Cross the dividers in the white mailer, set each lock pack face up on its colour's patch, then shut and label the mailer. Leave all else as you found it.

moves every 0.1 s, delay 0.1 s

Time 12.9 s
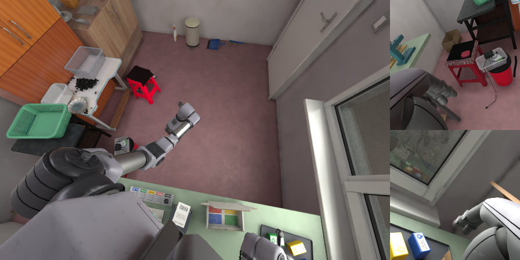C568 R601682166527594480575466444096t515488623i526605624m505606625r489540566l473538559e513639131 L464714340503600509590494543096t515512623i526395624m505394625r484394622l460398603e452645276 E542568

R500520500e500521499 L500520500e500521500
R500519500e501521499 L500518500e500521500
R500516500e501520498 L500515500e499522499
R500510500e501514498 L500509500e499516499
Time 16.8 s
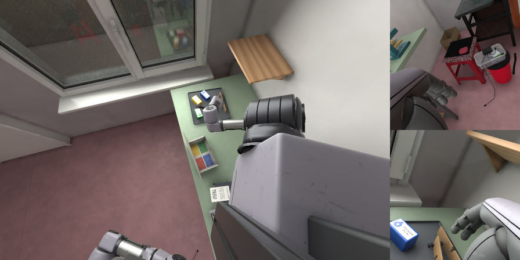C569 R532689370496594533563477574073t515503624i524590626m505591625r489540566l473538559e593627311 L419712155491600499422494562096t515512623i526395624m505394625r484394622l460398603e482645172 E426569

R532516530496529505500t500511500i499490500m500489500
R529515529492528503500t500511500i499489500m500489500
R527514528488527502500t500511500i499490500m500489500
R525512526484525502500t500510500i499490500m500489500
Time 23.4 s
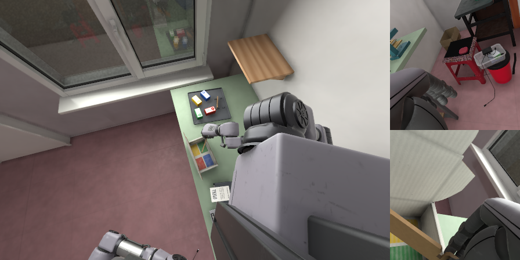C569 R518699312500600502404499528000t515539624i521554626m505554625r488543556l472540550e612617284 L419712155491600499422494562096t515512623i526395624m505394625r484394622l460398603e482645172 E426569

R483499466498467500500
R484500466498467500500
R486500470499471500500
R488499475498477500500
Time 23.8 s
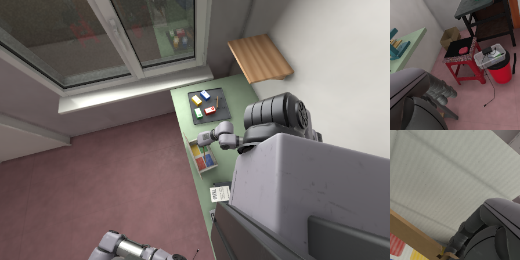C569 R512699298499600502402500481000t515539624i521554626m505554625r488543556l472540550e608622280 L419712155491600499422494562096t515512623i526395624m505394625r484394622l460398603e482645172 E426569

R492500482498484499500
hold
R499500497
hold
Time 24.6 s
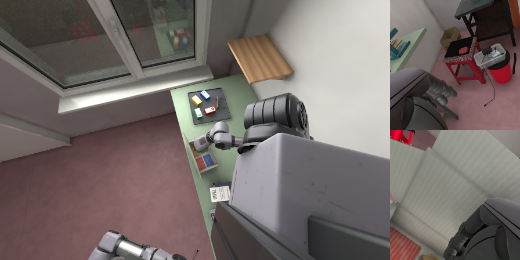C569 R509698292500600500407500463000t515543623i521552625m505549623r488543556l472540550e604626279 L419712155491600499422494562096t515512623i526395624m505394625r484394622l460398603e482645172 E426569

R506500512491493505500t501499499i500503500m500506501r500499504l500499504
R509499519487491507500t500487501i501514501m500516502r500500507
R508498520487492506500t500482502i502517501m500517502r500498509l501497506
R506498515488492505500i501513500m500513501l501498506
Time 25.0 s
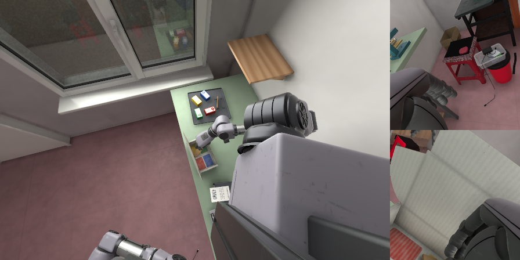C569 R511698297493599487411488455007t515537623i522560626m505560625r488542561l473539554e607619302 L419712155491600499422494562096t515512623i526395624m505394625r484394622l460398603e482645172 E426569

R505499513489492505500
R506499515490492505500
R507500516490493504500
R507500516489492504500
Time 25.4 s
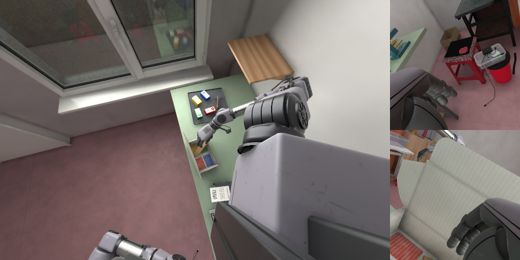C569 R514698302489595472418475448028t515525625i522569625m505569625r489540566l473537560e600605330 L419712155491600499422494562096t515512623i526395624m505394625r484394622l460398603e482645172 E426569

R506499516488492504500
R505499517487491504500
R508501523485489506500
R511504531482487508500
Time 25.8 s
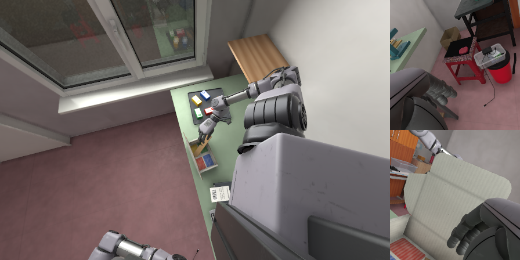C569 R517697309488588455427461444028t515525625i522569625m505569625r489540566l473537560e590603341 L419712155491600499422494562096t515512623i526395624m505394625r484394622l460398603e482645172 E426569

R514506537482487508500
R515509537484489508500
R515511533487492507500
R513511527489495506500
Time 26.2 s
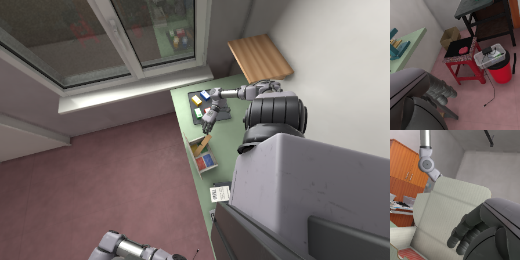C569 R522699324486573433443439445028t515525625i522569625m505569625r489540566l473537560e580617337 L419712155491600499422494562096t515512623i526395624m505394625r484394622l460398603e483645172 E426569

R509507517493497503500
hold
R502502500
hold
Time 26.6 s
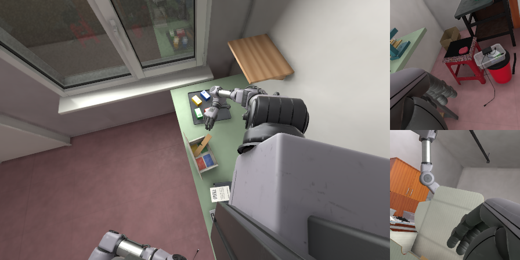C569 R525701330485566427448432449028t515525625i522569625m505569625r489540566l473537560e567626335 L419712155491600499422494562096t515512623i526395624m505394625r484394622l460398603e483646172 E426569

R500501499
R499506495500499500500
R499514488
R497516484
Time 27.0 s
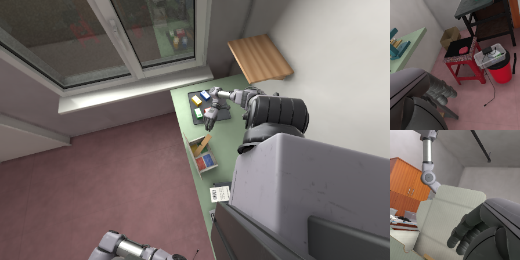C569 R525703329486567427448432448028t515525625i522569625m505569625r489540566l473537560e566627335 L419712155491600499422494562096t515512623i526395624m505394625r484394622l460398603e482645172 E426569

R496512483
R495508485
R495507486
R495506486
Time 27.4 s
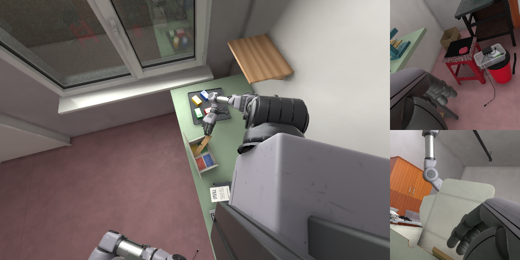C569 R523708321486566427448432448028t515525625i522569625m505569625r489540566l473537560e565631330 L419712155491600499422494562096t515512623i526395624m505394625r484394622l460398603e482645172 E426569

R495505486
R496504490
hold
hold
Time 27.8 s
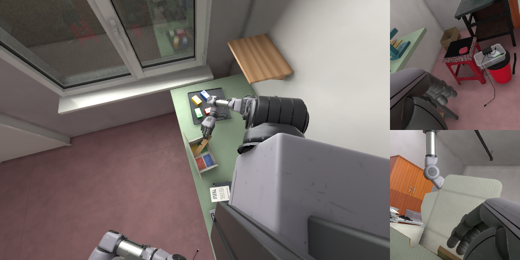C569 R522710317486566427448432448028t515525625i522569625m505569625r489540566l473537560e566632328 L419712155491600499422494562096t515512623i526395624m505394625r484394622l460398603e482645172 E426569

hold
Rt500502500
Rt500506500i500496500m500496500
Rt500506500
Rt500506500i500495500m500495500
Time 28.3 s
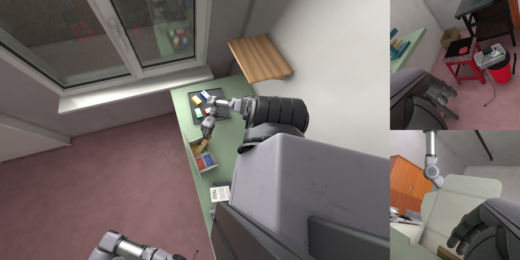C569 R522710317486567427448432448023t515528625i522567625m505567625r489540566l473537560e566632328 L419712155491600499422494562096t515512623i526395624m505394625r484394622l460398603e482645172 E426569

Rt500505500i500495500m500495500
Rt500505500i500495500m500495500
Rt500505500i500495500m500495500
Rt500505500i500495500m500495500
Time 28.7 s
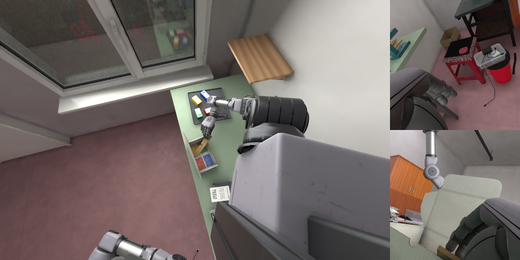C569 R522710317486567427448432448011t515535625i522561625m505561625r489540566l473537560e566632328 L419712155491600499422494562096t515512623i526395624m505394625r484394622l460398603e482645172 E426569

Rt500505500i500495500m500495500
Rt500502500i500495500m500499500
Rt500505498i500498499m500498499
Rt501510496i500496498m500496497r500500498l500501498
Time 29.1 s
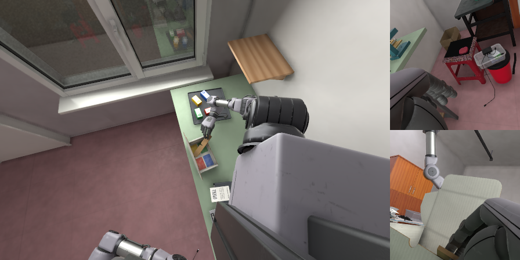C569 R522710317486566427448432448006t515537625i521558626m505558626r489540566l473537560e566632328 L419712155491600499422494562096t515512623i526395624m505394625r484394622l460398603e482645172 E426569

Rt501514495i500494497m500493497r500500497l500500497
Rt501512496m500493497
Rt501510497r500500497l500500498
Rr500500497l500500498
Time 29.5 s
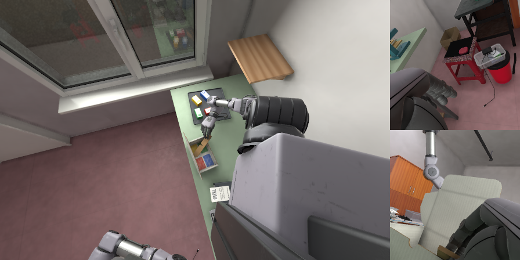C569 R522710317486566427448432448003t515540624i521557625m505558625r489540563l473537557e566632328 L419712155491600499422494562096t515512623i526395624m505394625r484394622l460398603e482645172 E426569

Rl500500498
Rt502510496r500500497l500500498
R501500500
R500495500r500501497l500501498
R499489500501500499500
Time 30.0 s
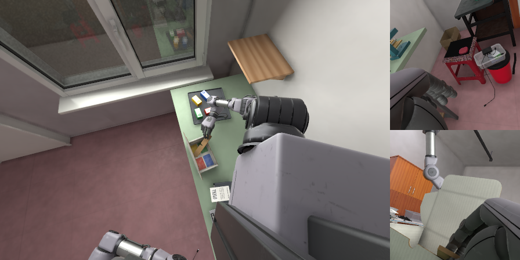C569 R522710317486566426448432449002t515540624i521557625m505558625r488540558l473538554e567632328 L419712155491600499422494562096t515512623i526395624m505394625r484394622l460398603e482645172 E426569

R497482497504501497500
R494476491507503494500r500501499l500501498
R492471486509505491500
R490469483510506489500
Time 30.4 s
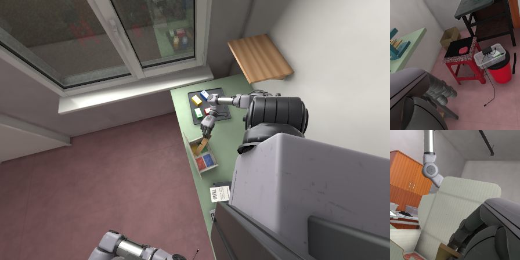C569 R520703316488571431444437446001t515540623i521557625m505557625r488542557l473539552e577625331 L419712155491600499422494562096t515512623i526395624m505394625r484394622l460398603e482645172 E426569

R489471480512507489500
R489474478513508488500
R491479476514509488500
R492485476515510488500
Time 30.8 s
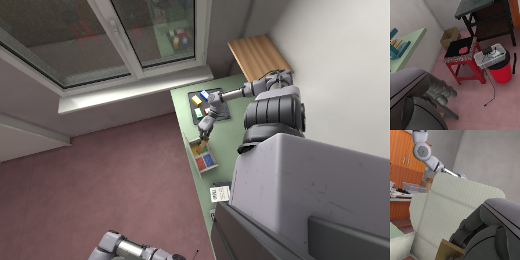C569 R516691307497585447428461442001t515541623i521557625m505557625r488542556l472539551e587599345 L419712155491600499422494562096t515512623i526395624m505394625r484394622l460398603e482645172 E426569

R494491479514510491500t501508497i499493497r500501499l500501500
R494493481512509495500
R495494484510508498500
R496495486511507499500
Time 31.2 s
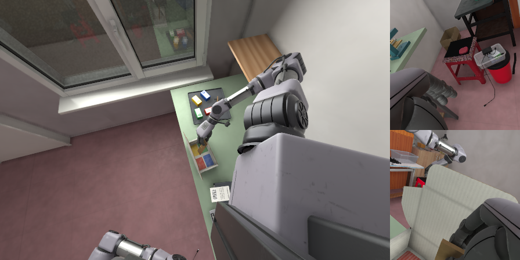C569 R513687299501593464417481447001t515541623i521557625m505556625r488543555l472540551e594596342 L419712155491600499422494562096t515512623i526395624m505394625r484394622l460398603e482645172 E426569

R499498488514507500500
R501501487518508502500
R502503486520509504500
R503503487521508504500
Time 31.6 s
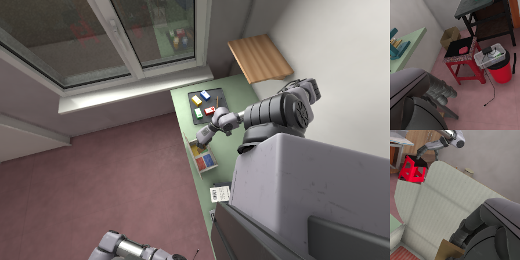C569 R513686295498598481413489452001t515541623i521557625m505556625r488543555l472540551e607606321 L419712155491600499422494562096t515512623i526395624m505394625r484394622l460398603e482645172 E426569

R503503488521507504500
R503504488520506503500
R503504489518505502500
R502502492511503501500
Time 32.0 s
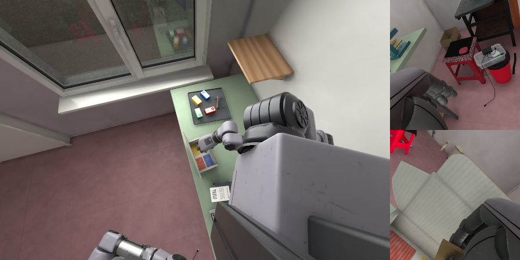C569 R514688291492599511408497460001t515541623i521557625m505556625r488543555l472540551e611617271 L419712155491600499422494562096t515512623i526395624m505394625r484394622l460398603e482646172 E426569

hold
hold
Rt500507498m500494497
hold
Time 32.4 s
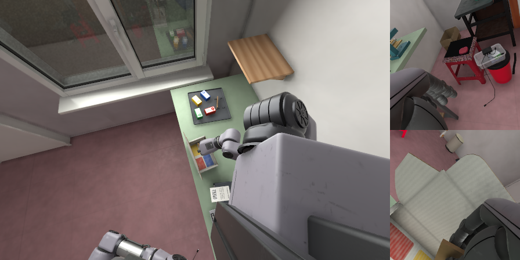C569 R514688289492597521407500463001t515541623i521557625m505556625r488543555l472540551e607617254 L419712155491600499422494562096t515512623i526395624m505394625r484394622l460398603e482645172 E426569

hold
R499504501499500499500
R499508501498500499500
R500508498495500498500
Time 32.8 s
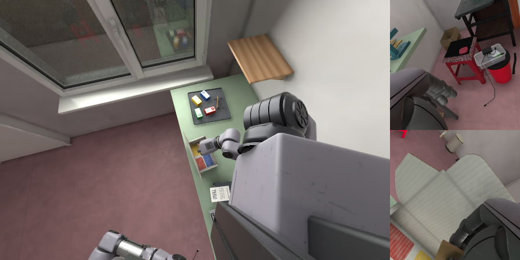C569 R514689289492598520407500463001t515540623i521557625m505556625r488543555l472540551e607618255 L419712155491600499422494562096t515512623i526395624m505394625r484394622l460398603e482645172 E426569

R502506495492500497500
R503505493490500496500
R503505493489501495500
R503506493489501495500
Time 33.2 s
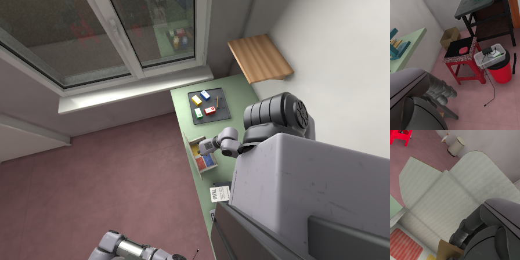C569 R515692287496599510407500463001t515540623i521557624m505555624r488543555l472540551e608619261 L419712155491600499422494562096t515512623i526395624m505394625r484394622l460398603e482645172 E426569

R503507493488500495500t501509497i500494498m500496498
R503507493486500495500
R503507493485500495500
R503507493486500494500
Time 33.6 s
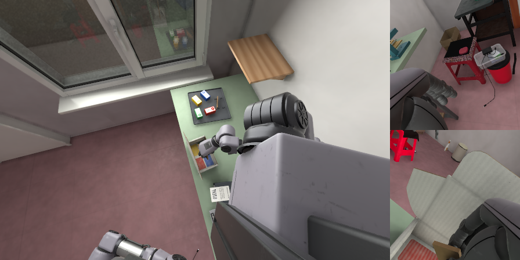C569 R516694283503600492407500463001t515539624i521556624m505555623r488543555l472540551e608621273 L419712155491600499422494562096t515512623i526395624m505394625r484394622l460398603e482645172 E426569

R503508493485500494500
R501508495484500494500t501510497m500498500
R502508497484500494500
R501507497485500494500
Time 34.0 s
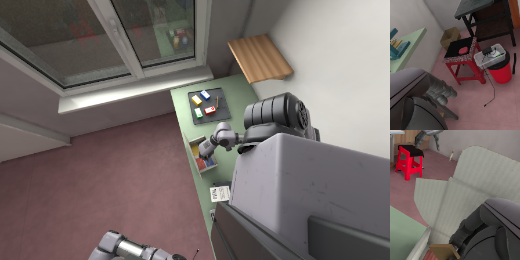C569 R518697280512595471407500463001t515539624i521556624m505555623r488543555l472540551e607622287 L419712155491600499422494562096t515512623i526395624m505394625r484394622l460398603e482645172 E426569

R501507496485500494500
R501508497484500494500
R501508498486500494500
R501506497495500498500
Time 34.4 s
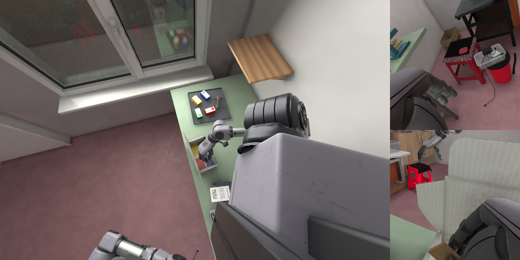C569 R519700277520585451407500463001t515540624i521556624m505555624r488543555l472540551e602624299 L419712155491600499422494562096t515512623i526395624m505394625r484394622l460398603e482645172 E426569

R500504495505500502500
R501503493515500506500
R500502494521500509500
R499501494523500510500
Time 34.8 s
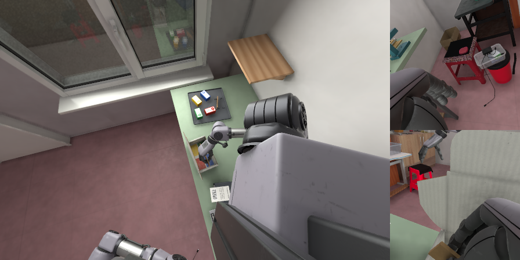C569 R519702276518587455407500463001t515540624i521556624m505555624r488543555l472540551e603626292 L419712155491600499422494562096t515512623i526395624m505394625r484394622l460398603e482645172 E426569

R499501495524500510500t501510497m500495498
R499501496521500508500
R500501496517500506500
R500500498510500503500
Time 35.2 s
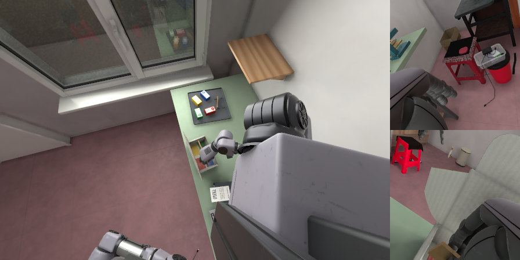C569 R518703275506599485407500463001t515540624i521556624m505555624r488543555l472540551e605624264 L419712155491600499422494562096t515512623i526395624m505394625r484394622l460398603e482645172 E426569

R500500500
hold
hold
R499510500501498501500
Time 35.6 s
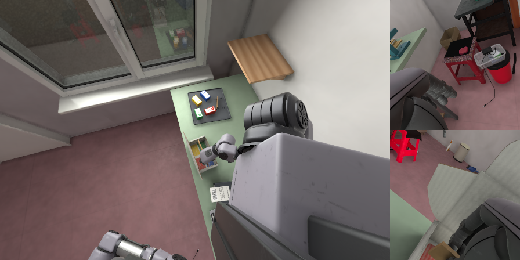C569 R518703275503600494407500463001t515540624i521556624m505555624r488543555l472540551e603622256 L419712155491600499422494562096t515512623i526395624m505394625r484394622l460398603e482645172 E426569

R497519500502496502500
R497523499504497503500
R499522498505498503500
R501521497506499503500
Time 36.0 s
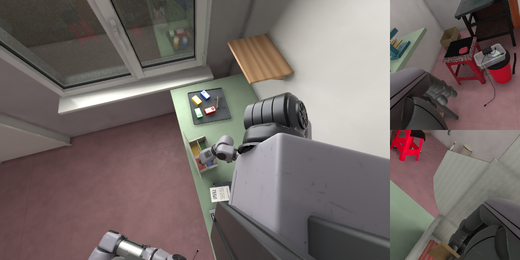C569 R517710275501600497408499460001t515540624i521556624m505555624r488543555l472540551e601624256 L419712155491600499422494562096t515512623i526395624m505394625r484394622l460398603e483645172 E426569

R501520498507500502500
R501517499505500502500
R501513499504500501500
R501509500503500501500
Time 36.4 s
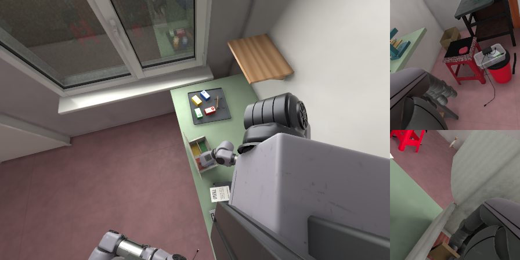C569 R517718274497600505409499459001t515540624i521556624m505555624r488543555l472540551e599626253 L419712155491600499422494562096t515512623i526395624m505394625r484394622l460398603e483645172 E426569

R500508499502500501500
hold
hold
hold
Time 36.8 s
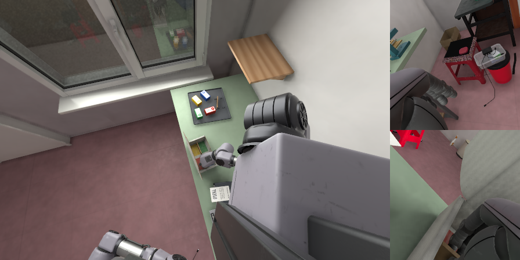C569 R517722274496600508409500459001t515540624i521556624m505555624r488543555l472540551e598626252 L419712155491600499422494562096t515512623i526395624m505394625r484394622l460398603e482645172 E426569

R500500500
Rt501508497i500496499m500497498
Rt500503499i500499499m500499499
Rt500499500i500501500m500501500
hold
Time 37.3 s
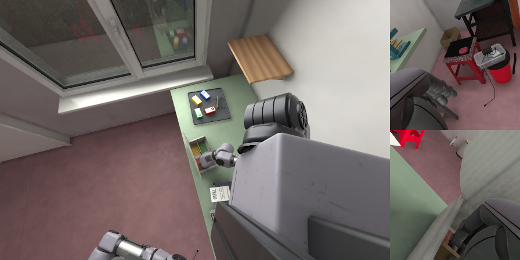C569 R517722274496600508409500459001t515540624i521556625m505556624r488543555l472540551e598626252 L419712155491600499422494562096t515512623i526395624m505394625r484394622l460398603e482645172 E426569

Rt500499500i500501500m500501500
Rt500499500i500501500m500501500
Rt500497500i500503500m500503500
Rt500494500i500505500m500505500r500499503l500499502
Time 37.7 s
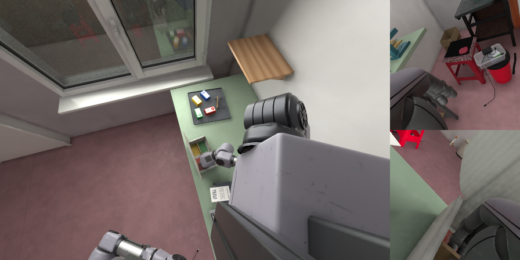C569 R517722274496600508409500459005t515538624i521558624m505557625r488543555l472540551e598626252 L419712155491600499422494562096t515512623i526395624m505394625r484394622l460398603e482645172 E426569

Ri500505501r500497506l500499504
Rt500496500i500503501r500498507l500499504
Ri500500501m500501501r500498506l500499505
Rr500500505l500499504
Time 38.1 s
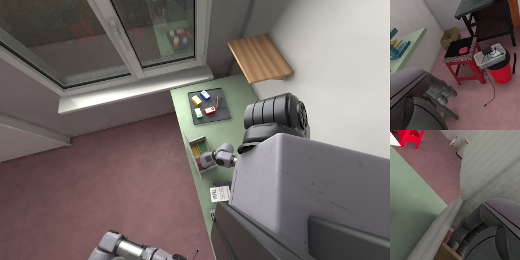C569 R517722274496600508409500459016t515532624i522563625m505562625r489540563l473539556e598626252 L419712155491600499422494562096t515512623i526395624m505394625r484394622l460398603e482645172 E426569

R500499500r500500503l500499504
R500493500r500500502
R500485501498500499500
R499480502497500499500
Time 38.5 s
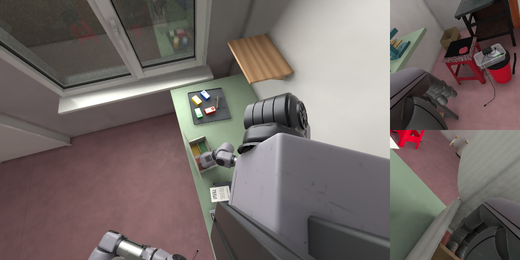C569 R517719274496600508409500459015t515532624i522562626m505562626r489540566l473538560e598626252 L419712155491600499422494562096t515512623i526395624m505394625r484394622l460398603e482645172 E426569

R499476505497500499500
R498469509496500498500
R497463514495501498500
R497464522495507500500
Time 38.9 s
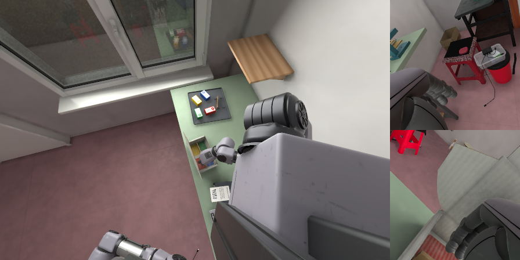C569 R517708277498600502409500459015t515532624i522562626m505562626r489540566l473538560e601623254 L419712155491600499422494562096t515512623i526395624m505394625r484394622l460398603e482645172 E426569

R499470527496514502500
R501482531498522505500
R502494532501527507500
R502500533503530508500
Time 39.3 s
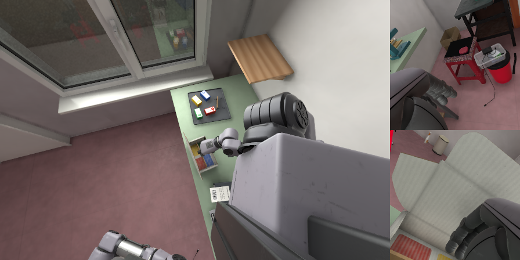C569 R516697290493600499401493487015t515532624i522562626m505562626r489540566l473538560e611617268 L419712155491600499422494562096t515512623i526395624m505394625r484394622l460398603e482645172 E426569

R502501531504530507500
R502501524504523505500
R502502516503516503500
R502502512503512502500
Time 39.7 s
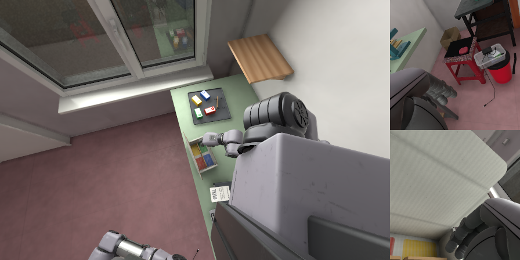C569 R517697300487599506403486518015t515532624i522562626m505562626r489540566l473538560e612615265 L419712155491600499422494562096t515512623i526395624m505394625r484394622l460398603e482645172 E426569

R501501511503511502500
R501500512502511502500
R501500512501511502500
R501501511501511502500
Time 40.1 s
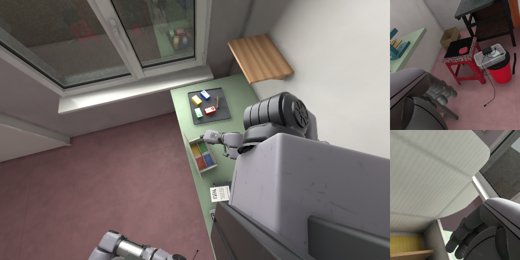C569 R517697306485598511407482533015t515532624i522562626m505562626r489540566l473538560e612616265 L419712155491600499422494562096t515512623i526395624m505394625r484394622l460398603e482645172 E426569

R501501509501511502500
R500500510501510502500
R500500511500510503500
R500500512500511503500
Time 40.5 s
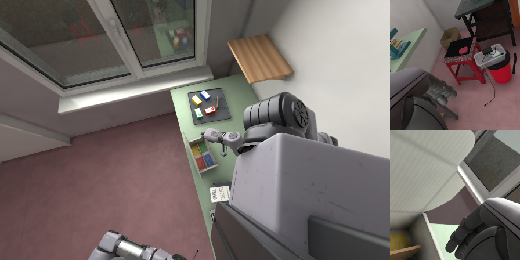C569 R518698311485598515415479548015t515532624i522562626m505562626r489540566l473538560e613615275 L419712155491600499422494562096t515512623i526395624m505394625r484394622l460398603e482645172 E426569

R502500515501513502500
R503500524500521503500
R505500533499528504500
R507501537499531505500
